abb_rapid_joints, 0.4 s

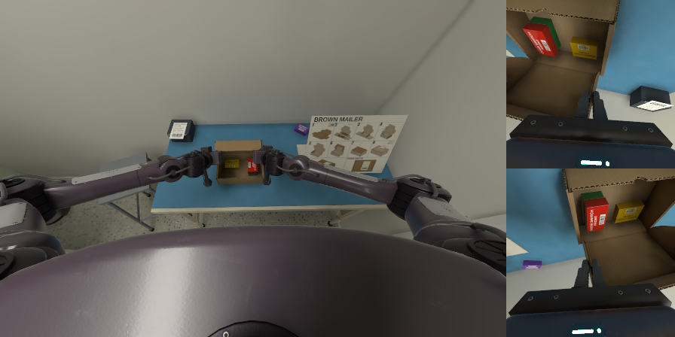R joints 39 37 -78 99 -6 -52 89, 543 -47 165, 68 17 -71, -8 98 17, 7. L joints 49 54 -90 105 -7 -41 99, 542 153 166, 68 -18 -71, 7 98 -17, 7. Torso joints 905. Base. Camera 121 -1 798, 48 -1 -88, -2 -100 0
T_ROB_R: MoveAbsJ [39.0,36.8,-78.0,99.4,-5.9,-52.3,89.2], vmax, fine, tool0;
T_ROB_R: g_MoveTo 6.6;
T_ROB_L: MoveAbsJ [49.0,53.7,-89.6,104.6,-6.7,-40.5,98.9], vmax, fine, tool0;
T_ROB_L: g_MoveTo 7.2;
Set_torso [905.1];
Set_base [0.0,0.0,0.0];

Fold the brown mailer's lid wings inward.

T_ROB_R: MoveAbsJ [39.3,40.1,-88.0,99.9,13.2,-41.1,80.7], vmax, fine, tool0;
T_ROB_R: g_MoveTo 5.1;
T_ROB_L: MoveAbsJ [44.7,55.8,-94.6,103.7,12.9,-29.8,87.3], vmax, fine, tool0;
T_ROB_L: g_MoveTo 6.1;
Set_base [-0.1,0.0,0.0];
